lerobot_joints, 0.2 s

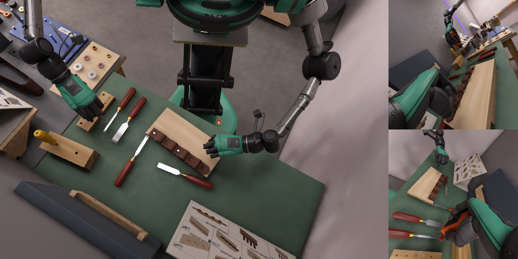R joints 85 105 -90 119 114 -55 -43, 355 -369 1037, -2 2 -100, 66 75 0, 30, tips 15 17 124, 22 57 124, 3 66 125, -13 62 121, -28 84 110. L joints 36 38 -49 91 110 -52 -72, 442 15 927, 3 -50 -87, -6 87 -50, 0, tips 21 -44 81, 18 -48 125, 6 -44 74, -10 -40 66, -22 -39 60. Torso joints 341. Base. Camera 663 -55 1732, -33 2 -94, -5 100 4
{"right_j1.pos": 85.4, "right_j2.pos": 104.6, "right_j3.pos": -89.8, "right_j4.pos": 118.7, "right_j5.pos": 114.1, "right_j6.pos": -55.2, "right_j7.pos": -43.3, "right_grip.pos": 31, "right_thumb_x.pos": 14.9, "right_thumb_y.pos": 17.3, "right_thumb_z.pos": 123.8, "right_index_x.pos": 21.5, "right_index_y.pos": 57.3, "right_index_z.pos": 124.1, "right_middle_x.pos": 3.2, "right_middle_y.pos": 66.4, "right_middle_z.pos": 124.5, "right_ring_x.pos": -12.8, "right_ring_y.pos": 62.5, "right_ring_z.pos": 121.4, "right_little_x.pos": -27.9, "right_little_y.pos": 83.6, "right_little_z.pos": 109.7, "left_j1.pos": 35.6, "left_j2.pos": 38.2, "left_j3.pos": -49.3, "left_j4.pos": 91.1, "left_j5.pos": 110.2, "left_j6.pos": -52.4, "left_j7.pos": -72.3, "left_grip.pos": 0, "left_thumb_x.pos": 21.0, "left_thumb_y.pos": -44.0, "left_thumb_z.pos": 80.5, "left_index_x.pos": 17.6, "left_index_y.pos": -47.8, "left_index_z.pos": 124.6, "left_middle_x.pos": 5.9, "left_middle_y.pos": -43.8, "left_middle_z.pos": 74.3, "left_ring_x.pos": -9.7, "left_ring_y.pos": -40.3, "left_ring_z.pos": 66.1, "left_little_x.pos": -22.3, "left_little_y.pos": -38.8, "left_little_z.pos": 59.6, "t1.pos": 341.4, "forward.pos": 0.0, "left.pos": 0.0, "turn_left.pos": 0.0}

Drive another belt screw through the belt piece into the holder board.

{"right_j1.pos": 84.1, "right_j2.pos": 100.3, "right_j3.pos": -87.6, "right_j4.pos": 123.7, "right_j5.pos": 108.3, "right_j6.pos": -52.1, "right_j7.pos": -32.5, "right_grip.pos": 15, "right_thumb_x.pos": 13.5, "right_thumb_y.pos": 55.2, "right_thumb_z.pos": 110.9, "right_index_x.pos": 20.6, "right_index_y.pos": 49.2, "right_index_z.pos": 121.2, "right_middle_x.pos": 4.9, "right_middle_y.pos": 45.4, "right_middle_z.pos": 113.7, "right_ring_x.pos": -11.8, "right_ring_y.pos": 54.5, "right_ring_z.pos": 118.4, "right_little_x.pos": -27.9, "right_little_y.pos": 83.7, "right_little_z.pos": 109.7, "left_j1.pos": 35.5, "left_j2.pos": 38.3, "left_j3.pos": -49.2, "left_j4.pos": 91.3, "left_j5.pos": 110.2, "left_j6.pos": -52.3, "left_j7.pos": -72.3, "left_grip.pos": 0, "left_thumb_x.pos": 21.1, "left_thumb_y.pos": -44.1, "left_thumb_z.pos": 80.6, "left_index_x.pos": 16.8, "left_index_y.pos": -47.9, "left_index_z.pos": 124.3, "left_middle_x.pos": 5.8, "left_middle_y.pos": -43.8, "left_middle_z.pos": 74.3, "left_ring_x.pos": -9.5, "left_ring_y.pos": -40.0, "left_ring_z.pos": 66.3, "left_little_x.pos": -22.2, "left_little_y.pos": -39.0, "left_little_z.pos": 60.0, "t1.pos": 341.4, "forward.pos": 0.0, "left.pos": 0.1, "turn_left.pos": 0.0}
